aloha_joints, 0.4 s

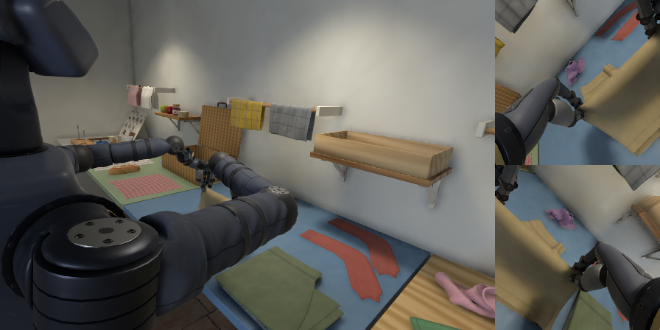R joints 83 -2 -85 69 39 -76 69, 651 109 156, 14 -2 -99, 99 8 13, 2, tips 17 36 125, 21 54 127, 4 53 127, -13 47 122, -28 49 109. L joints 71 54 -67 81 73 -52 6, 677 326 155, 12 -1 -99, -94 33 -12, 1, tips 18 -35 125, 21 -51 126, 8 -50 127, -12 -47 122, -27 -49 110. Torso joints 668. Base. Camera -12 -469 556, 73 62 -27, 66 -75 5
[1.247, 0.950, -1.171, 1.412, 1.265, -0.908, 0.101, 0.01, 0.018, -0.035, 0.125, 0.021, -0.051, 0.126, 0.008, -0.050, 0.127, -0.012, -0.047, 0.122, -0.027, -0.049, 0.110, 1.440, -0.029, -1.482, 1.199, 0.683, -1.320, 1.208, 0.02, 0.017, 0.036, 0.125, 0.021, 0.054, 0.127, 0.004, 0.053, 0.127, -0.013, 0.047, 0.122, -0.028, 0.049, 0.109, 0.668, 0.000, 0.000, 0.000]

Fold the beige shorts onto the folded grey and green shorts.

[1.273, 0.975, -1.141, 1.444, 1.268, -0.916, 0.101, 0.01, 0.020, -0.070, 0.108, 0.019, -0.029, 0.115, 0.005, -0.038, 0.121, -0.012, -0.047, 0.122, -0.027, -0.049, 0.110, 1.482, -0.031, -1.462, 1.224, 0.675, -1.358, 1.204, 0.00, 0.019, 0.071, 0.107, 0.019, 0.029, 0.115, 0.004, 0.040, 0.120, -0.013, 0.047, 0.122, -0.028, 0.049, 0.109, 0.668, 0.000, 0.000, 0.000]
